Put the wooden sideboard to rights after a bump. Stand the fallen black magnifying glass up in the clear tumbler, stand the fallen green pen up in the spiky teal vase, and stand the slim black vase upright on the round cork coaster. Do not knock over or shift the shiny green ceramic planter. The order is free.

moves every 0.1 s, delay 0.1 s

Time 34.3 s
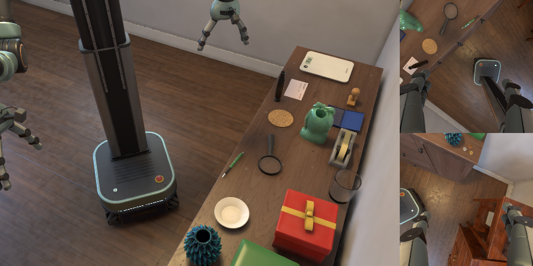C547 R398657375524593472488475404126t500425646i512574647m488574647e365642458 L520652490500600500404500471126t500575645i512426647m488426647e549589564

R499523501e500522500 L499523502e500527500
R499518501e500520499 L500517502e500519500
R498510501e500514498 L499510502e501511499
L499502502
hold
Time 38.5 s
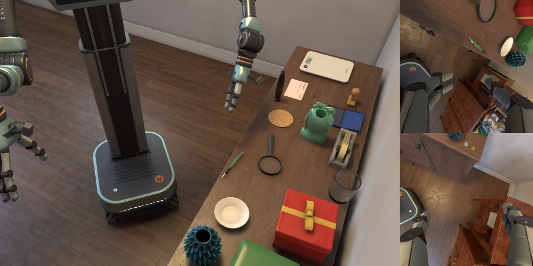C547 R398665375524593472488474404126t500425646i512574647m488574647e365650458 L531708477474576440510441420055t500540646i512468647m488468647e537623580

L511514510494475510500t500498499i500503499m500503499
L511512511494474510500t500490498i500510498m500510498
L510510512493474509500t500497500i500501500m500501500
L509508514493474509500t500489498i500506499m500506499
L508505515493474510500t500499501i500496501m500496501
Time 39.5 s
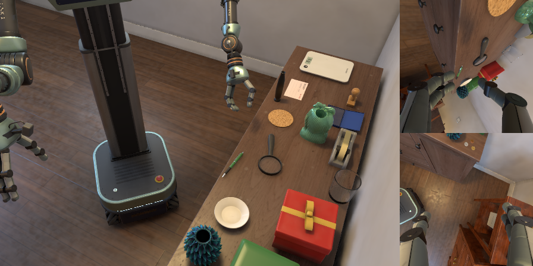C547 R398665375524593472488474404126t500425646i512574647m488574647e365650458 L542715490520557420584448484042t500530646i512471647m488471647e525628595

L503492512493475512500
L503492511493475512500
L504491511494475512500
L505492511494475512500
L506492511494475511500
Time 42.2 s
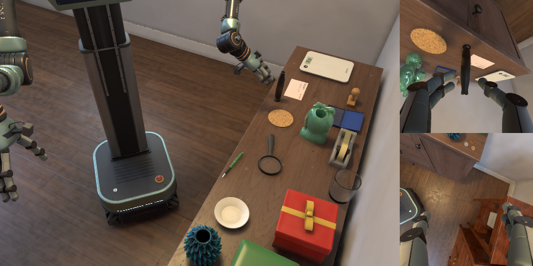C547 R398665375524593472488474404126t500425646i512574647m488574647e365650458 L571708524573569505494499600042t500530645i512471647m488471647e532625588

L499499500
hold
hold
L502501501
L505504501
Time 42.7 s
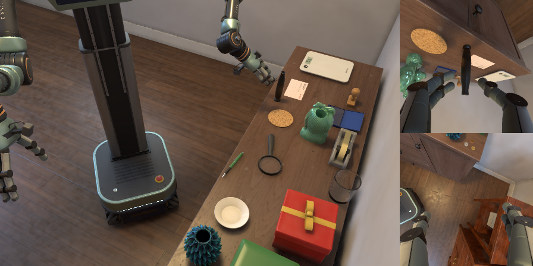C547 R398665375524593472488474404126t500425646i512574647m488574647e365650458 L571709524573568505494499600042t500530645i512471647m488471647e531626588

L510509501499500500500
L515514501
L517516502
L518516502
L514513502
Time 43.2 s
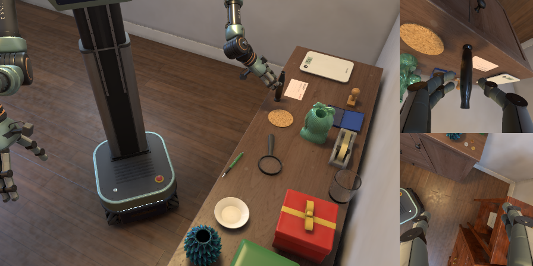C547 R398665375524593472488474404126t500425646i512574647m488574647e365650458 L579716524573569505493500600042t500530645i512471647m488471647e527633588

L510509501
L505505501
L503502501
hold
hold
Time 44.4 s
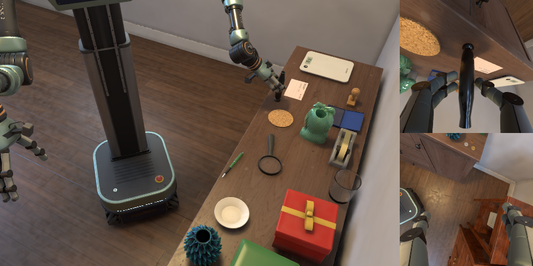C547 R398665375524593472488474404126t500425646i512574647m488574647e365650458 L583719524573569505494500600028t500523645i512478647m488478647e525636587

L499499501t500495500i500505500m500505500
Lt500495500i500505500m500505500
Lt500501500i500501500m500506500
Lt500497499i500503499m500502499
Lt500491497i500506498m500505498
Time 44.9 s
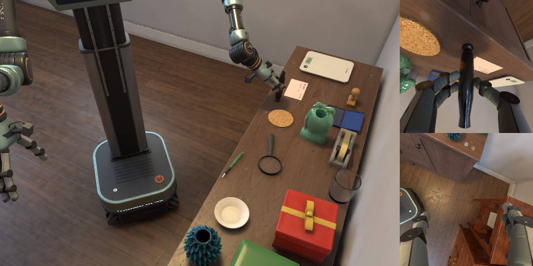C547 R398665375524593472488474404126t500425646i512574647m488574647e365650458 L583719524573569505494500600022t500521646i512481647m488483647e525636587

Lt500485495i500509497m500508497
Lt500485494i500510496m500509496
Li500511496m500510496
hold
Lt500487495
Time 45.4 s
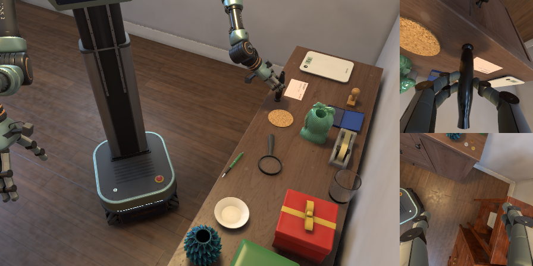C547 R398665375524593472488474404126t500425646i512574647m488574647e365650458 L583719524573569505494500600019t500518645i512481647m488483646e525636587

hold
L499497501
L499495501
L499490498
L499485495
L499481488
L499479479500499501500
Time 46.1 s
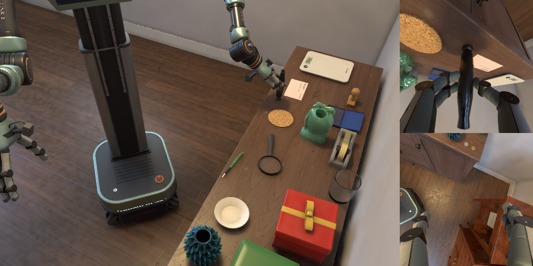C547 R398665375524593472488474404126t500425646i512574647m488574647e365650458 L583715523573569504494500600019t500518645i512482647m488483646e529632586

L499481468500498502500
L499487460500498502500
L498494457500499502500
L498500461500499502500
L498503470
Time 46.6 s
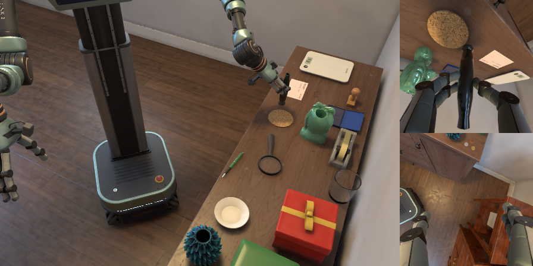C547 R398665375524593472488474404126t500425646i512574647m488574647e365650458 L583709504570571506491500600019t500518645i512482647m488483646e523647573

L498503480
L498502489499500500500
hold
hold
hold
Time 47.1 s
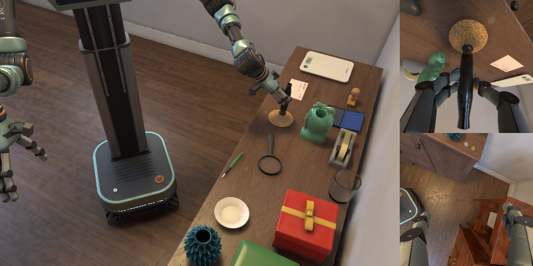C547 R398665375524593472488474404126t500425646i512574647m488574647e365650458 L582711496569572507490500600019t500518645i512482647m488483646e519653567

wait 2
L499499501
L499501501
L498502501500500499500
L497504501
L497506501
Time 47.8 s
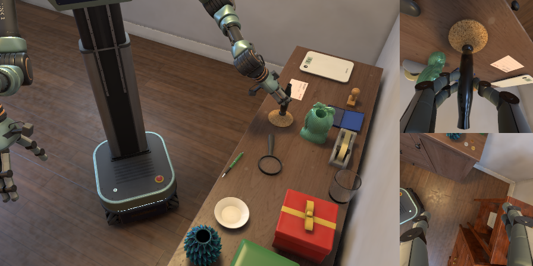C547 R398665375524593472488474404126t500425646i512574647m488574647e365650458 L582712496570572507490500600019t500518645i512482647m488483646e518654567

L498508501500499499500
L499509501
L499508500
L499506501
L499503501
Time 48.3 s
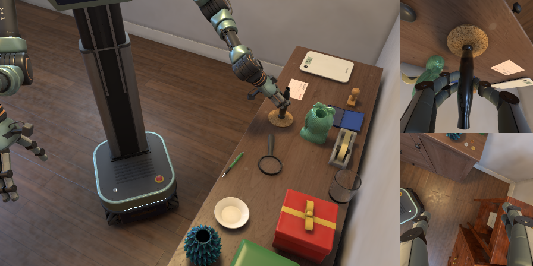C547 R398665375524593472488474404126t500425646i512574647m488574647e365650458 L582717496570571507490500599019t500518645i512482647m488483646e515657565

L499502501
hold
hold
hold
hold
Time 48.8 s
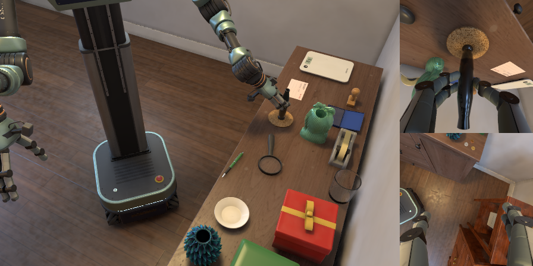C547 R398665375524593472488474404126t500425646i512574647m488574647e365650458 L582718496570571507490500599019t500518645i512482647m488483646e515657565

Lt500490497i500508498m500507498
Lt500504503i500494503m500492504
Lt500530506i500474506m500476505
Lt500546504i500453502m500457504
Lt500547498i500460499m500459499
Li500474496m500470496
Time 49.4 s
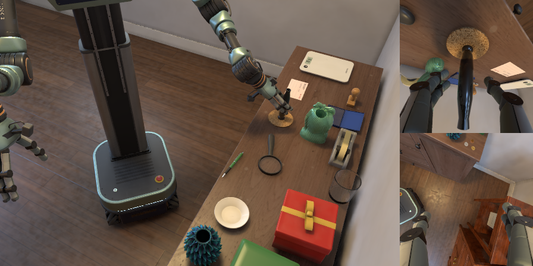C547 R398665375524593472488474404126t500425646i512574647m488574647e365650458 L582718496570571507490500599098t500559651i512443651m488446652e515657565

Lt500515495i500483495m500480494
Lt500508497
Lt500505498m500493498
hold
hold
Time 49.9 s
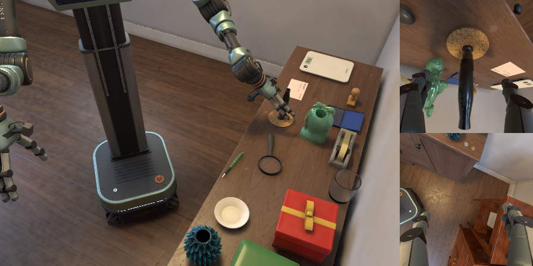C547 R398665375524593472488474404126t500425646i512574647m488574647e365650458 L582718496570571507490500599126t500576646i512427647m488426647e515657565

Lt500499500
Lt500499500
hold
hold
L496495501t500495500i500505500m500505500
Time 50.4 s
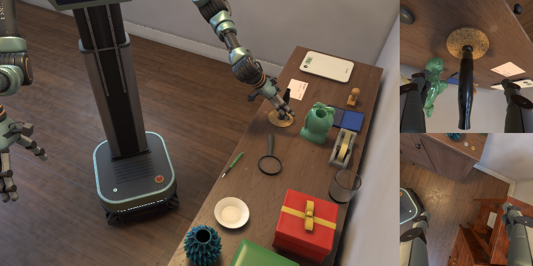C547 R398665375524593472488474404126t500425646i512574647m488574647e365650458 L582718496570571507490500599126t500575645i512426647m488426647e515657565

L492490501t500488500i500512500m500512500
L488483500m500511500
L483478498t500499500i500501500m500501500
L478475495498498502500t500495501i500503501m500502501
L475477491496496505500t500497500i500506500m500506500
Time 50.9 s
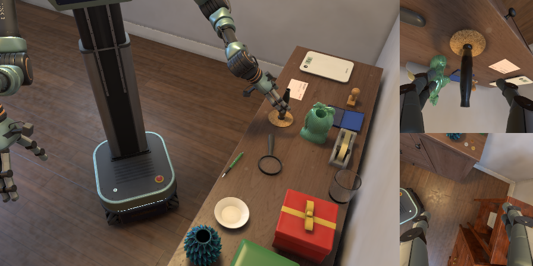C547 R398665375524593472488474404126t500425646i512574647m488574647e365650458 L575710495569572507489501599113t500566646i512436647m488435647e515656567

L474484482494492508500t500491499i500511499m500510499
L473492475492488511500t500491499i500509499m500509499
L473501468489485515500t500492499i500510499m500510499
L473508464488483517500t500494500i500512498m500511500
L474513462488483518500t500495500i500512494m500512496
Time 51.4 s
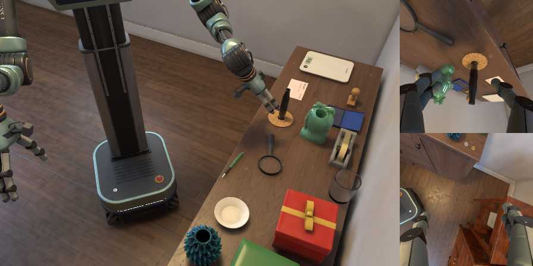C547 R398665375524593472488474404126t500425646i512574647m488574647e365650458 L560708481550586508466512593085t500553645i512452646m488450646e512661554

L474515462488483518500t500494500i500513489m500512491
L475517463488483519500t500492498i500513486m500513485
L475519463488483520500t500492496i500512490m500512488
L476522463488483520500t500491492i500511495m500511493
L477523464489484519500t500491489i500510498m500511497
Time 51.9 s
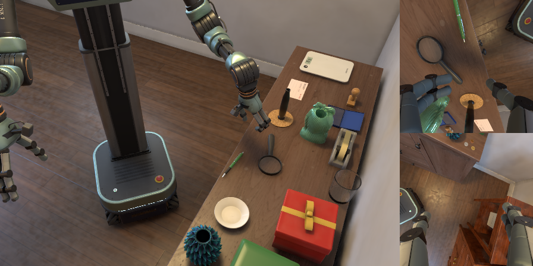C547 R398665375524593472488474404126t500425646i512574647m488574647e365650458 L545720459512599498432510572050t500540640i512473631m488472631e508662536

L479523467490486518500t500488488i500506499m500506499
L482520473492488516500t500490492i500505500m500506500
L487515482494491512500t500492496m500504500
L492509489496495508500t500494499i500502500m500503500
L496504495t500495500
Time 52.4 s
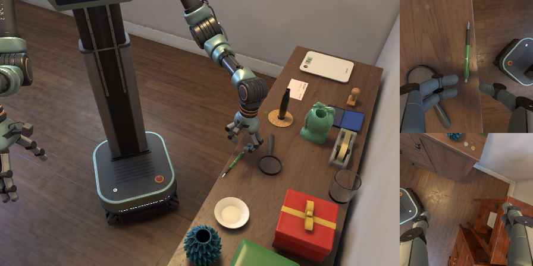C547 R398665375524593472488474404126t500425646i512574647m488574647e365650458 L538728447491599488420500560031t500527630i512479631m488479631e507660526

L498500499499499501500t500496500
Lt500495499i500502499m500502499
Lt500499500i500501500m500501500
Lt500497499i500503499m500503499
Lt500499500i500499500m500499500
L500499502
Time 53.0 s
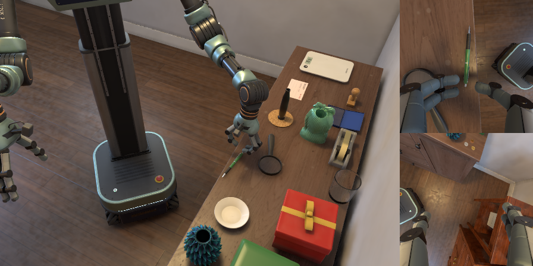C547 R398665375524593472488474404126t500425646i512574647m488574647e365650458 L537728447490599487419500559023t500521629i512481630m488481630e507660525

hold
L500499502
hold
hold
hold
L499502500
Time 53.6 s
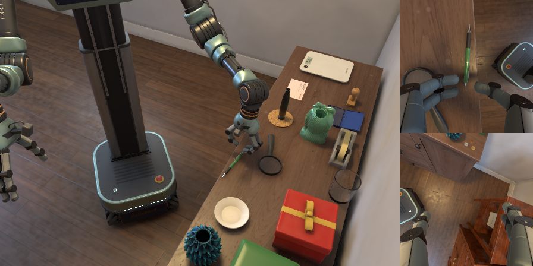C547 R398665375524593472488474404126t500425646i512574647m488574647e365650458 L538729447491599487419500559025t500521629i512480630m488479630e508660526

L500506500
L500512500
L500516501
L499517501
L499517501
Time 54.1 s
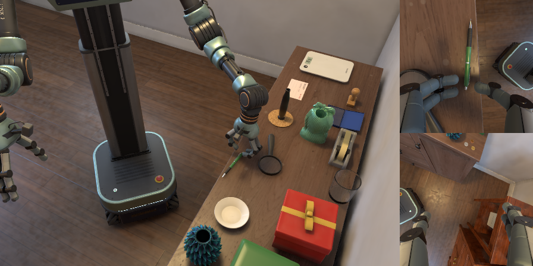C547 R398665375524593472488474404126t500425646i512574647m488574647e365650458 L538736447490599487419500559025t500521629i512480630m488479630e507660523

L499515501
L499511501
L500505500
L500502500
hold
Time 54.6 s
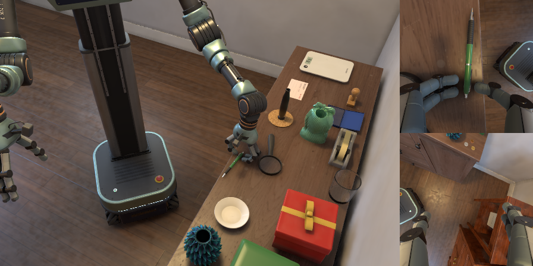C547 R398665375524593472488474404126t500425646i512574647m488574647e365650458 L538741447491599487419500559024t500521629i512480630m488480630e506660521

hold
Lt500496500i500504500m500503501
Lt500495500i500505500m500504501
hold
L499500502t500497500i500505500m500504501
Lt500497500i500505500m500504501
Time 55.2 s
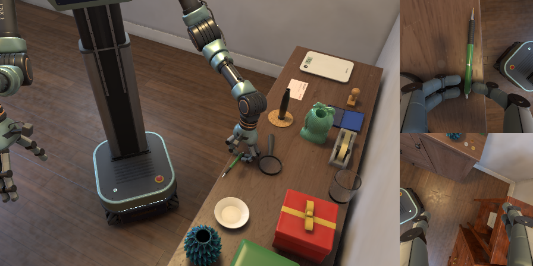C547 R398665375524593472488474404126t500425646i512574647m488574647e365650458 L538741447491599487419500559016t500517629i512484630m488484630e506660521

Lt500497500i500505500m500504501
Lt500497500i500505500m500504501
Lt500496500i500505500m500504501
Lt500501500i500500501m500499501
Lt500499499i500501499m500500499
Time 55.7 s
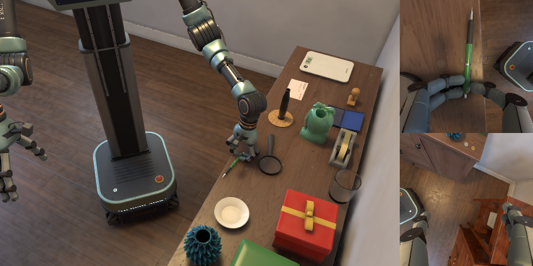C547 R398665375524593472488474404126t500425646i512574647m488574647e365650458 L538741447491599487419500559008t500514630i512490631m488488630e506660521

Lt500498498i500502498m500501499
hold
Lt500497498m500502500
Lt500497499
hold
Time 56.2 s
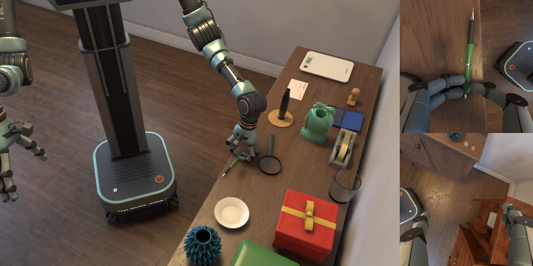C547 R398665375524593472488474404126t500425646i512574647m488574647e365650458 L538741447491599487419500559008t500514629i512490630m488488630e506660521

Li500503499m500502500
L499499501
L499498501
L499495501500501500500
L500492501
L500488501
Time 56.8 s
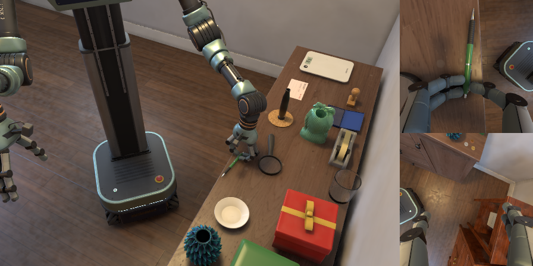C547 R398665375524593472488474404126t500425646i512574647m488574647e365650458 L538740447490599487420500560007t500513629i512490631m488488630e506660522

L499485501
L499484501
L499484501
L499487500501500500500m500503499
L499490500
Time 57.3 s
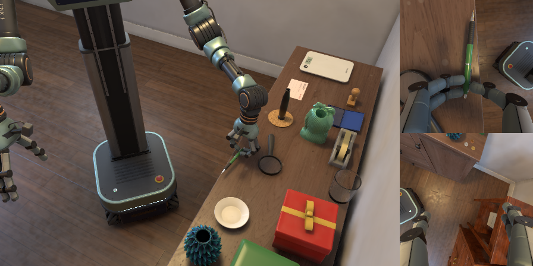C547 R398665375524593472488474404126t500425646i512574647m488574647e365650458 L538733447491599487420500560007t500513629i512490631m488488630e507660524

hold
hold
hold
L500498501
R499501501
R499503501e500503499 Le501503500
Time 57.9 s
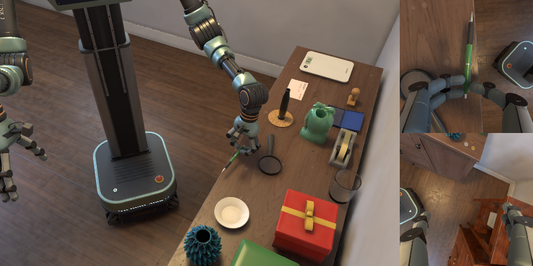C547 R398665375524593472488474404126t500425646i512574647m488574647e365650458 L538731447491599488420500560007t500513629i512490631m488489630e507660524

R499506501e501506499 Le501507501
R499507501e501508499 Le501509501
R500509501e501509499 Le502509501
R500511501e501511499 Le502511501
R499514502e500514499 Le503514502
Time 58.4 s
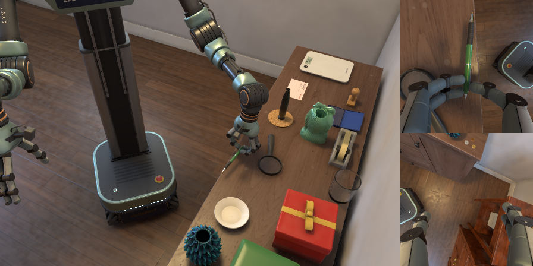C547 R398670375524593472488474404126t500425646i512574647m488574647e365655458 L538731447491599488420500560007t500513629i512490631m488489630e508665525

R499515501e500515499 Le503515501
R499516501e500516499 L499498501e503516501
R499517501e501518499 Le504517501
R499519501e501520499 Le505518501
R499520501e501520499 Le505519500
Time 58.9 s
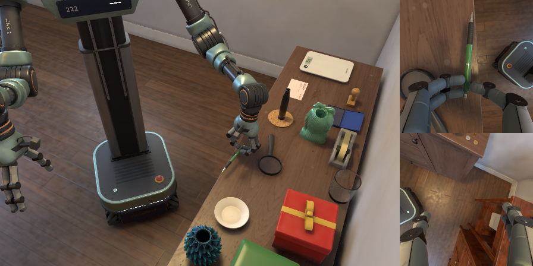C547 R398679375524593472488474404126t500425646i512574647m488574647e365665458 L538731447491599488420500560007t500513629i512490631m488489630e510674527

R499521501e501521499 Le505519500
R499521501e500521499 Le505518499
R499521501e500521500 Le505517499
R499522501e500521500 Le505517498
R499523501e501521500 Le505517498
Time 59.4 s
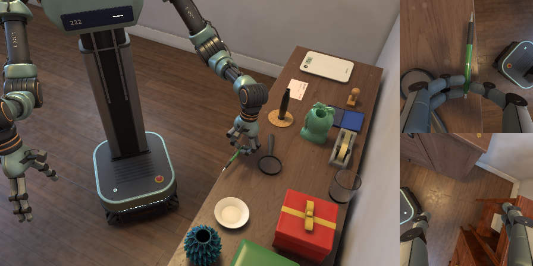C547 R398691375524593472488474404126t500425646i512574647m488574647e365676458 L538731447491599488420500560007t500513629i512490631m488489630e513683527

R500523501e501521500 Le505517497
R500522501e501521500 Le505517497
R499521501e500521499 Le505517497
R499519501e500520499 Lt500498500i500504498m500503498e505516496
R499519501e500520499 Le505516496
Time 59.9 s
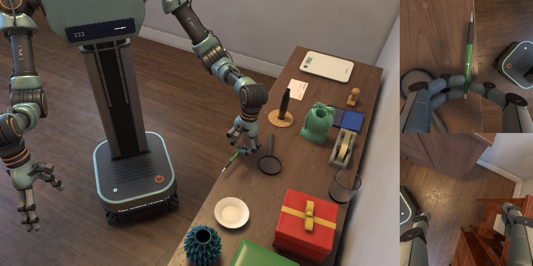C547 R398703375524593472488475404126t500425646i512574647m488574647e365688458 L538731447491599488420500560007t500514629i512490631m488489630e516692527

R499518501e501520499 Le505516495
R499517501e501519498 Le505516495
R500515500e501518497 Le505515495
R500514500e501515498 Le504513495
R499512501e501512499 Le503510496
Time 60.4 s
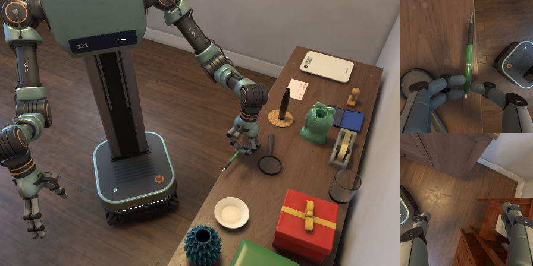C547 R398712375524593472488474404126t500425646i512574647m488574647e365698458 L538731447491599488420500560007t500514630i512490630m488489630e519700525

R499510502e500510500 L499500501e502508496
R499508502e500508500 Le501507497
R499507501e500506500
R499505501e500504499
hold
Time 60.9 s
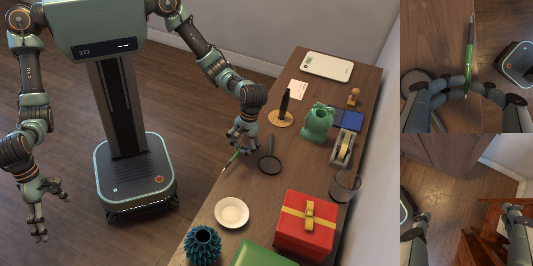C547 R398717375524593472488474404126t500425646i512574647m488574647e365702458 L538731447491599488420500560007t500514630i512490630m488489630e520703524

hold
hold
hold
L499497499498502499500
L498493495496506498500
L496487491494510496500
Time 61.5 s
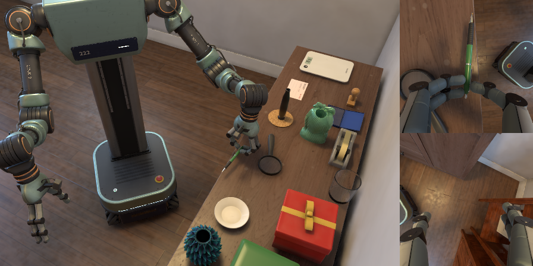C547 R398718375524593472488474404126t500425646i512574647m488574647e365703458 L538730446491599487421501561007t500514630i512490630m488489630e520704524

L494482486492514494500t500496498i500503498m500502499
L491477480490519492500
L490473476489522490500
L488470472489522489500
L488469468489522488500
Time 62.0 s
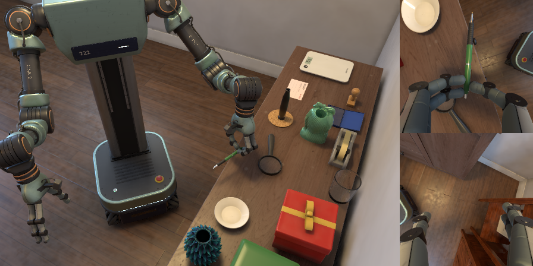C547 R398718375524593472488474404126t500425646i512574647m488574647e365703458 L534720436498596472445522581007t500514630i512490631m488489630e516704517

L487470466489522488500
L486469463489522487500
L485469462490522486500
L484469460490521485500
L484470459490521484500
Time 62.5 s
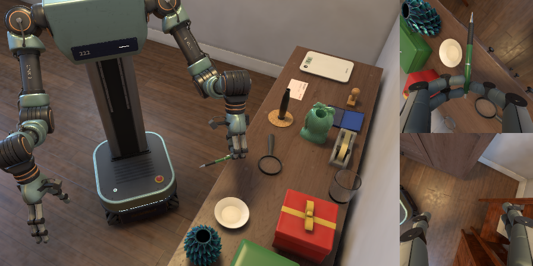C547 R398718375524593472488474404126t500425646i512574647m488574647e365703458 L527704416504589454488546588007t500514630i512490631m488489630e506701502

L484470458491520483500
L484472458491519483500
L484474458491519482500
L485476458491519481500
R500499501 L485478458491518481500
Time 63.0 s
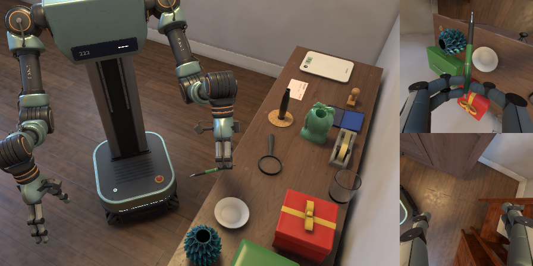C547 R398718375524593472488474404126t500425646i512574647m488574647e365703458 L519689393510577437534556575007t500514630i512490631m488489630e493694488

L485480459491517480500
L485482461491517479500m500501500
L486486463492516479500
L487489464492515479500
L487493466492515478500
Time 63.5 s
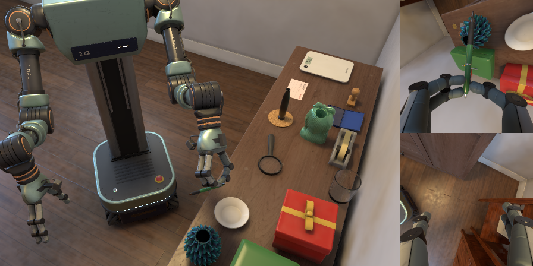C547 R398718375524593472488474404126t500425646i512574647m488574647e365703458 L510680369515560422576543548007t500513630i512490631m488489630e484687480

L488496469492514478500
L489500472492513477500
L491503476492512477500
L492506480492511479500
L495507484493509482500
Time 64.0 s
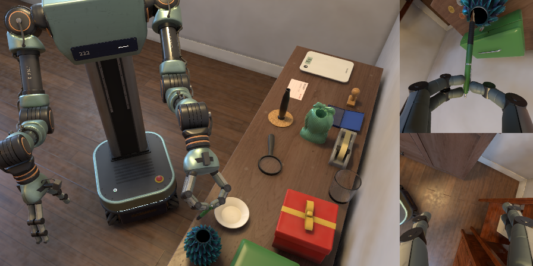C547 R398718375524593472488474404126t500425646i512574647m488574647e365703458 L505680355516544412595516525007t500513630i512490631m488489630e480686479

L497506490495506487500
L498504495497503491500
hold
L499500501
L499499501500501500500
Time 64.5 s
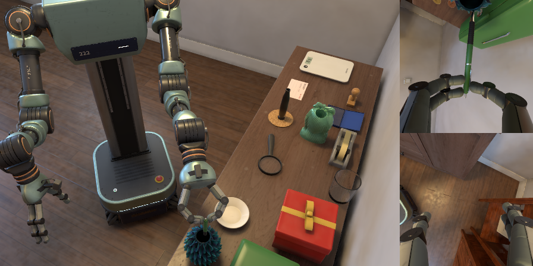C547 R398718375524593472488475404126t500425646i512574647m488574647e365703458 L504682351516535408598500517007t500513630i512490631m488489630e479686479

L500499501
hold
hold
L500499502
L500499502500499501500
L500501503500499502500
